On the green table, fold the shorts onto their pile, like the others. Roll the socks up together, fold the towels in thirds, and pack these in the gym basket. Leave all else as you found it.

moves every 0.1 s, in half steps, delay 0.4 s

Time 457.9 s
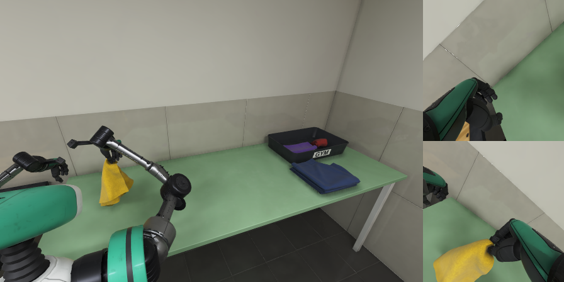C527 R389620439494598516466482592000t514542625i522554627m504543622r488547621l473549609e467630401 L323648442496598517518518403031t515476624i521430626m504430625r487430621l473428609e294632337

R496466489500468500500
R494472487500468500500
R494482489498468500500
R495490491498468500500
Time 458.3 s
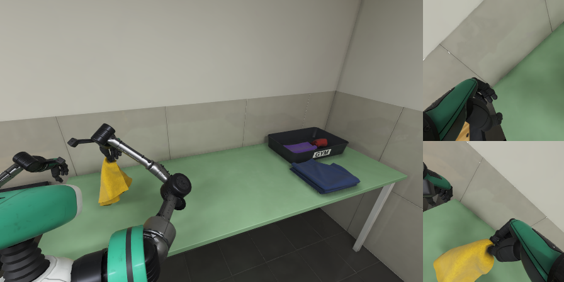C527 R389617438493598516458483589000t514542625i522554627m504543622r488547621l473549609e467629401 L323648442496598517518518403031t515476624i521430626m504430625r487430621l473428609e294632337

R497494493498468500500
R497494495500468500500
R497494493500468500500
R497494493500468500500
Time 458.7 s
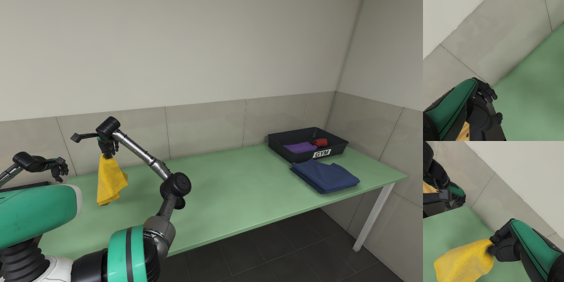C527 R387612436490599514439483578000t514542625i522554627m504543622r488547621l473549609e467628401 L323648442496598517518518403031t515476624i521430626m504430625r487430621l473428609e294632337

R495496493498468500500
R495496493498468498500
R495498491500466498500
R495496491500466500500
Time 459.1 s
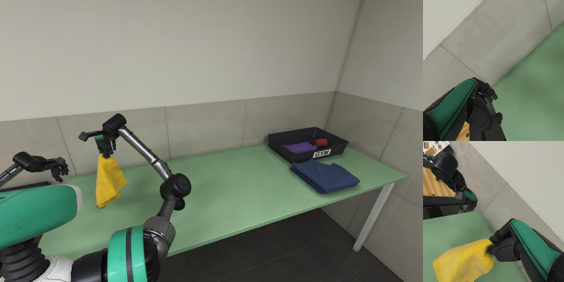C527 R387611434488599511424484562000t515542625i522555627m504543622r488547621l473549609e466629401 L323648442496598517518518403031t515476624i521430626m504430625r487430621l473428609e294632337

R495496493498468500500
R493496493498468500500
R493496491500468498500
R495496491500468498500
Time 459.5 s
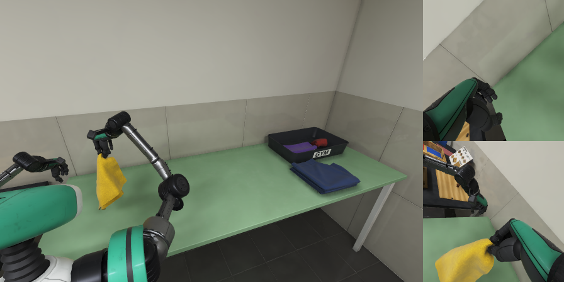C527 R386610433487599507411485543000t515542624i522555627m504543622r488547621l473549609e465630402 L323648442496598517518518403031t515476624i521430626m504430625r487430621l473428609e294632337

R495496491500468500500
R495498493498470500500
R495498495498478500500
R498498498500486498500
